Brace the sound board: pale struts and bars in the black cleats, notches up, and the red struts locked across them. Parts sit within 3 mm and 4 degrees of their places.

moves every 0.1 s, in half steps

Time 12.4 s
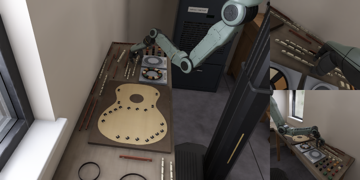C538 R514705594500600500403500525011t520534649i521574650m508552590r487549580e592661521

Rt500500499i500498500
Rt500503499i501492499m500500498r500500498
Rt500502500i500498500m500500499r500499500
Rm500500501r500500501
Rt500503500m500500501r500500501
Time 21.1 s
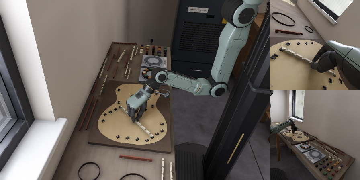C538 R513705448494600494415492448000t519546649i522567651m508554576r487551568e622672483

Rt500499500
Rt501499500i500501500
Rt501498500i500501500
Rt500495500i499504500
Rt500495500
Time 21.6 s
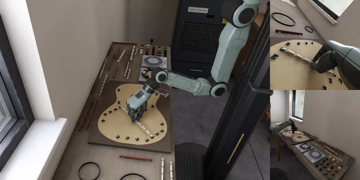C538 R513705448494600494415492448000t519543649i522569651m508554576r487551568e622672483

Rt500495500
Rt500496500
R500498500
R500492500
R498482501t500501500m500500502r500499502
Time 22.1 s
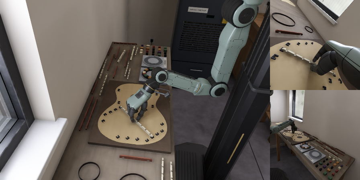C538 R513704448494600494415492448006t519538648i521572651m508554576r487551568e622672483

R498474501t500502500m500498505r500499506
R493468510500502500500m500499505r500497508
R481460527500506500500m500499508r500498507
R466462551502512499500r500499506
R452474572500516497500m500501505
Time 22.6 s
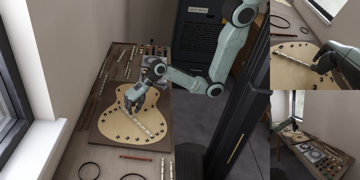C538 R509695454494600494412492452003t519540648i521572651m508552585r487548577e616672483

R443486586500520497500m500500503
R441494590503524498500m500500503
R441498588503526498500
R441500588503526498500m500500502r500500501
R441500588503528498500
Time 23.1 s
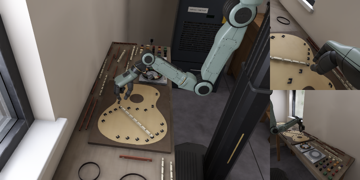C538 R493693479496600496404495473004t519540648i521572651m508552589r487548579e602671485

R441500590503528498500
R441500590503528498500
R441500588503528498500
R441502588504528499500
R441504588504526499500
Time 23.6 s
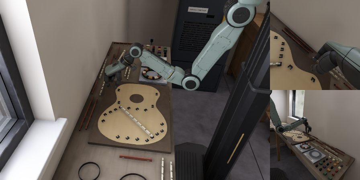C538 R477693504498600498400498499003t519540648i521572651m508552590r487548580e587667491

R441508588502524499500
R443518586502524499500
R448528577502520499500
R456536561503514500500
R472538542503510500500
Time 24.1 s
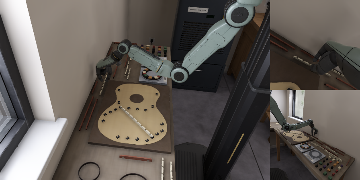C538 R463699526500600499402501518003t519540648i521572651m508552590r487548580e573660499

R486534518
R497524502
R499512498
R500504497
hold
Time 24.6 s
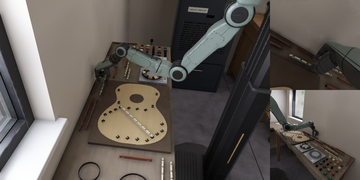C538 R461704529500600499402500520003t519540648i521572651m508552590r487548580e572660499

hold
R502514499501502502500i500498499
R503528498t501503499i501494498m500500498r500501498
R503530498t500501500i500499500m499500500r500501500
R500522500t500501500i500499500
